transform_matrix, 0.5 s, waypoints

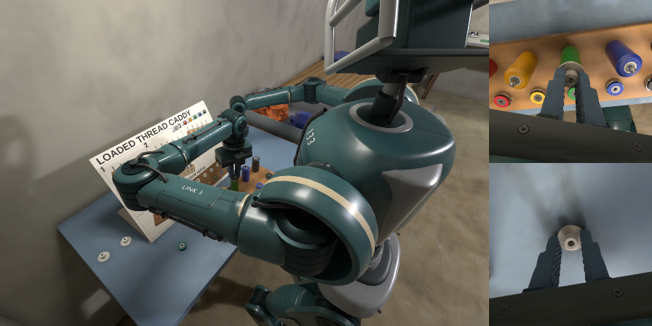R 519 -216 19, 1 1 -100, 31 -95 -1, 23. L 366 -2 106, 0 0 -100, -36 -93 0, 13. Base. Camera 13 424 656, 44 -60 -67, -81 -59 0
right matrix: 0.949 0.314 0.010 0.519 0.314 -0.949 0.012 -0.216 0.013 -0.008 -1.000 0.019; gripper: 0.023
left matrix: 0.933 -0.361 0.005 0.366 -0.361 -0.933 0.002 -0.002 0.003 -0.004 -1.000 0.106; gripper: 0.013
base: 0.000 0.000 0.000

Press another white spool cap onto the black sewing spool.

right matrix: 0.949 0.314 0.009 0.519 0.314 -0.949 0.012 -0.216 0.012 -0.009 -1.000 0.017; gripper: 0.000
left matrix: 0.932 -0.362 0.003 0.366 -0.362 -0.932 0.003 -0.002 0.001 -0.004 -1.000 0.107; gripper: 0.023
